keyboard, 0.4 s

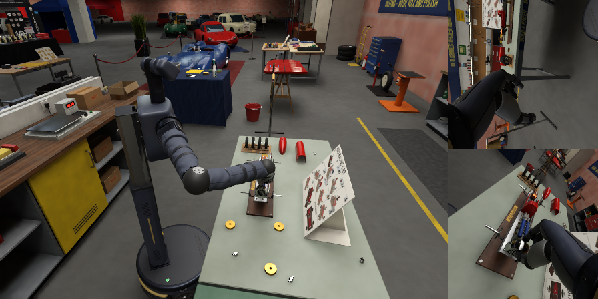R 158 757 950, -1 100 2, 19 -2 98, 7, tips 15 32 124, 15 63 125, 7 45 63, -10 43 56, -22 42 51. L -425 744 1725, 37 81 45, -76 -1 65, 44, tips 15 -6 125, 15 -87 126, 6 -43 74, -10 -40 66, -21 -40 59. Base. Camera 892, -1 49 87, 100 3 0

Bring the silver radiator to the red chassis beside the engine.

R> a4 f14 w2 e1 x7
